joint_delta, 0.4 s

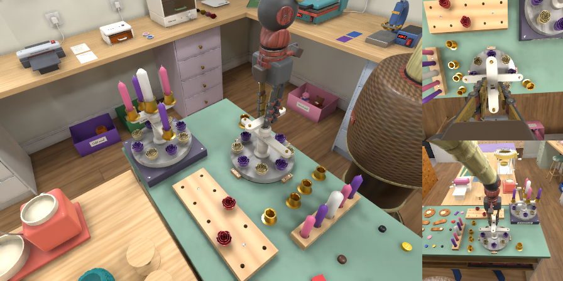R joints -28 13 30 98 0 39 -23, 500 247 191, 0 0 -100, 77 -64 0, 25. Torso joints 279. Camera 468 812 639, 25 -67 -70, -96 -28 -7

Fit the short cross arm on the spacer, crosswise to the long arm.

R500506506499500488500492
